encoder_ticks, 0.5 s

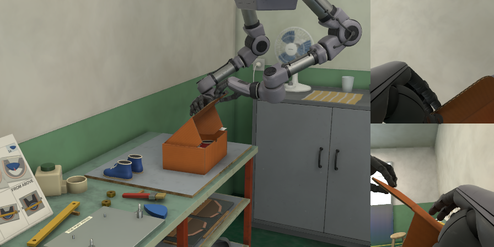R joints -28 12 87 116 -66 -84, 198 -77 192, 4 88 -47, 74 29 60, 78, tips 15 1 125, 25 94 126, 5 94 125, -15 90 122, -37 90 109. L joints -55 1 121 113 -43 -122, 181 52 288, 59 -49 -64, -50 41 -77, 5, tips 15 -37 124, 21 -57 126, 5 -57 126, -12 -57 122, -30 -57 110. Torso joints 758. Base. Camera 719 1814 686, -21 -94 -26, -97 22 -1
1724,2179,3037,3373,1298,1090,78,15,1,125,25,94,126,5,94,125,-15,90,122,-37,90,109,1426,2054,3425,3334,1555,660,5,15,-37,124,21,-57,126,5,-57,126,-12,-57,122,-30,-57,110,758,0,0,2048

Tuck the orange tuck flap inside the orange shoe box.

1863,2269,2917,3415,1208,1006,72,15,4,124,24,91,125,5,89,125,-14,84,122,-36,85,109,1422,2073,3400,3343,1570,644,0,16,-44,122,21,-52,124,5,-51,124,-11,-50,122,-28,-50,110,758,0,0,2048
